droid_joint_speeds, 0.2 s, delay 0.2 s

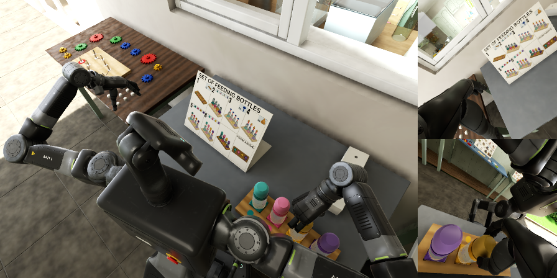R joints 116 95 -112 128 125 -104 -106, 187 -350 170, 0 0 -100, -82 58 0, 42, tips 16 17 124, 24 74 125, 6 74 124, -10 43 56, -22 42 51. L joints 102 103 -72 118 103 -77 -2, 328 433 294, 0 -1 -100, -94 34 -1, 96, tips 15 12 123, 21 -106 124, 4 -106 125, -13 -107 122, -28 -104 102. Torso joints 278. Base. Camera -123 -254 974, 49 33 -81, 45 -89 -10

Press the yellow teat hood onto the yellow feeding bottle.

[-0.03, 0.01, -0.02, -0.01, -0.04, 0.02, -0.04, 0.72, -0.005, 0.010, -0.005, 0.000, 0.000, 0.000, -0.005, -0.001, 0.000, 0.000, 0.000, 0.000, 0.000, 0.000, 0.000, 0.00, -0.01, 0.00, 0.00, 0.00, 0.00, 0.01, 0.00, 0.000, 0.000, 0.000, 0.000, 0.000, 0.000, 0.000, 0.000, 0.000, 0.000, 0.000, 0.000, 0.000, 0.000, 0.000, -0.001, 0.000, 0.000, 0.00]
